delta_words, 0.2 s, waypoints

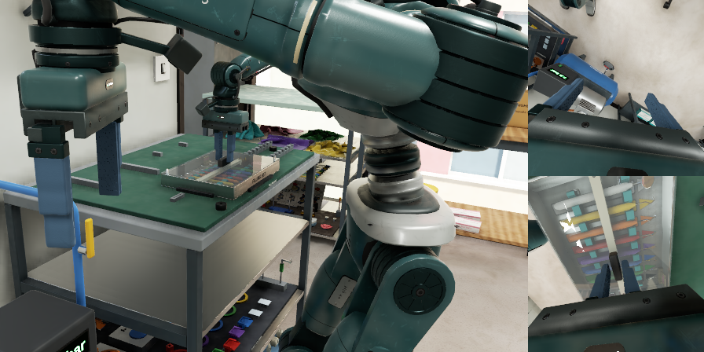R -88 340 1235, 0 100 0, -92 0 40, 21. L -149 162 410, 0 100 0, -2 0 -100, 110. Base. Camera 1251, 1 30 95, 100 -4 0

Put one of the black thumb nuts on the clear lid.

R right 2 up 16 near 21 ccw 6 open 11 L right 0 B500500500
